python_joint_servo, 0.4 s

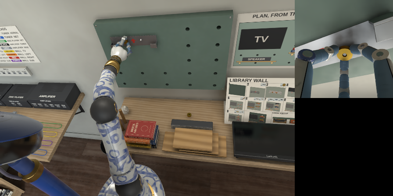R joints -22 21 0 91 -133 33 99, 747 164 555, 100 -3 3, 0 63 78, 23, tips 0 -19 146, 18 10 146, -16 10 146. Torso joints 494. Base. Camera -204 -298 1186, 63 28 -73, 22 -96 -18
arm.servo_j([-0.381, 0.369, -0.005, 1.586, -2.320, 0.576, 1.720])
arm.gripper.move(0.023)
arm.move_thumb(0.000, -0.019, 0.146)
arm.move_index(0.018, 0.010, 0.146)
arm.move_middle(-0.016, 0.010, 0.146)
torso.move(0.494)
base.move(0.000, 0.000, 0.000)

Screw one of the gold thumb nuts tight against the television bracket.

arm.servo_j([-0.249, 0.374, 0.174, 1.560, -2.214, 0.583, 2.436])
arm.gripper.move(0.008)
arm.move_thumb(0.000, -0.006, 0.140)
arm.move_index(-0.003, 0.002, 0.135)
arm.move_middle(0.002, 0.000, 0.136)
